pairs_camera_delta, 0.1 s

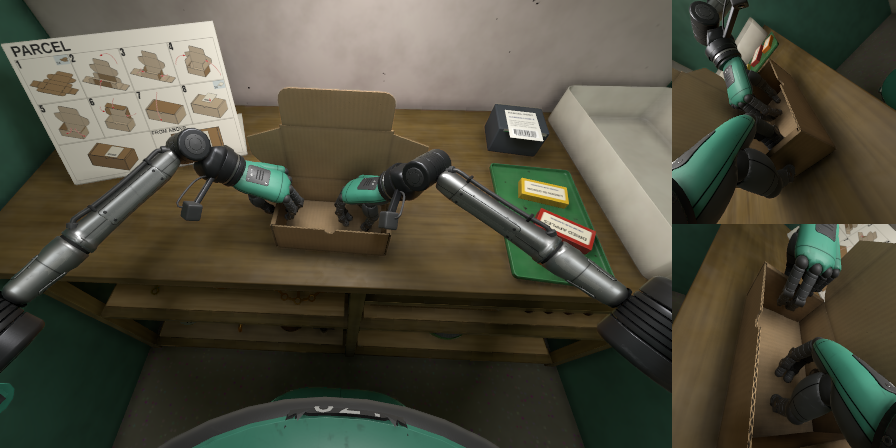R 43 -4 647, 0 57 82, -88 -39 27, 23, tips 14 28 124, 24 66 126, 7 66 125, -10 40 66, -21 39 59. L -114 -24 630, 9 42 90, -99 -2 10, 9, tips 15 -36 122, 22 -60 124, 6 -60 123, -10 -43 54, -22 -42 51. Base. Head 3 50. Camera 541, 0 -58 -81

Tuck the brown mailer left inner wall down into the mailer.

R: position x=+1 y=+6 z=+9 rotation rx=-0.5 ry=-0.1 rz=+0.0 grip=-1 thumb thumb_x=+2 thumb_y=+0 thumb_z=+1 index index_x=+0 index_y=+0 index_z=+0 middle middle_x=+0 middle_y=-1 middle_z=+0 ring ring_x=+0 ring_y=+0 ring_z=+0 little little_x=+1 little_y=+0 little_z=-1 | L: position x=+0 y=+15 z=+19 rotation rx=-2.5 ry=-1.6 rz=+0.4 grip=-9 thumb thumb_x=+1 thumb_y=-5 thumb_z=-1 index index_x=+1 index_y=-2 index_z=+0 middle middle_x=+0 middle_y=-1 middle_z=+0 ring ring_x=+0 ring_y=+0 ring_z=+2 little little_x=+1 little_y=+1 little_z=+1 | base forward=+0 left=+0 turn_left=+0.0
